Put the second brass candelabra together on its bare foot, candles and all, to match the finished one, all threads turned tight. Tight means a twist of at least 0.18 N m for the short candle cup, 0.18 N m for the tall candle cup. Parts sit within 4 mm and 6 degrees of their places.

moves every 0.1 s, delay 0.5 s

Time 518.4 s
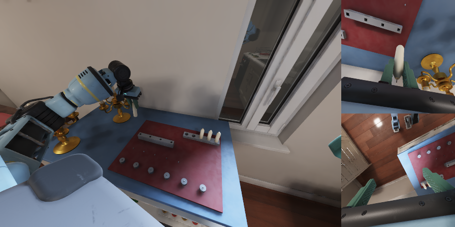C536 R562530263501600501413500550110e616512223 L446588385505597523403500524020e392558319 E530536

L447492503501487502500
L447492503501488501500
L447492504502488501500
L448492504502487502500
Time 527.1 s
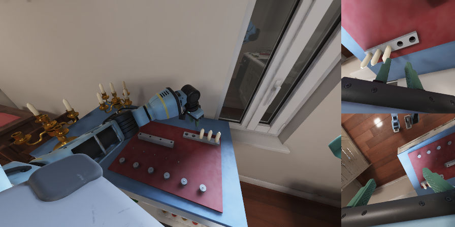C536 R562530263501600501413500550110e616512223 L537613376525595517443500582033e457573329 E530536

hold
hold
L501507501499500499500
L502515501499500498500
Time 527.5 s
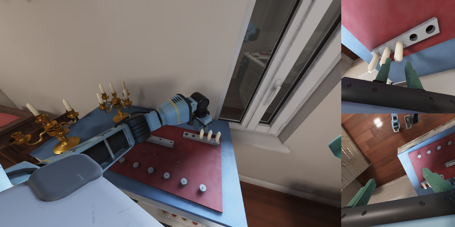C536 R562530263501600501413500550110e616512223 L548621376529594517451499587033e467574326 E530536

L502517500
L501515501
L500514500
L500513500
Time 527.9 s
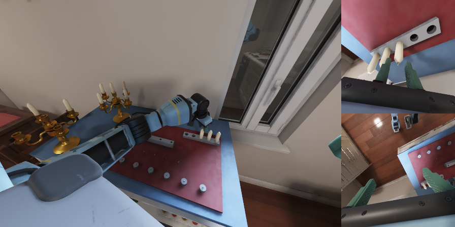C536 R562530263501600501413500550110e616512223 L548621376529594517451499587033e467574326 E530536

L500507500
L500502500
hold
L500500500500500500467
